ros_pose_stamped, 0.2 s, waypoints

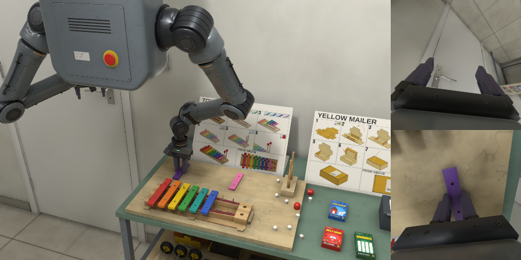R 308 -70 33, 0 0 -100, 2 100 0, 26. L 347 365 313, 39 27 -88, -57 82 0, 94. Base. Camera -972 -651 944, 83 33 -46, 36 -93 -3
right_pose: {position: {x: 0.3076, y: -0.0700, z: 0.0330}, orientation: {x: -0.010, y: -1.000, z: -0.001, w: 0.001}}
right_gripper: {position: 0.0257}
left_pose: {position: {x: 0.3474, y: 0.3649, z: 0.3127}, orientation: {x: -0.288, y: 0.926, z: 0.075, w: 0.234}}
left_gripper: {position: 0.0940}
base: {forward: 0.0000, left: 0.0000, turn_left: 0.000}

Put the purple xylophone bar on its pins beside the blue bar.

right_pose: {position: {x: 0.3077, y: -0.0702, z: 0.0330}, orientation: {x: -0.010, y: -1.000, z: -0.001, w: 0.000}}
right_gripper: {position: 0.0000}
left_pose: {position: {x: 0.3476, y: 0.3650, z: 0.3131}, orientation: {x: -0.288, y: 0.926, z: 0.075, w: 0.234}}
base: {forward: -0.0001, left: 0.0000, turn_left: 0.000}
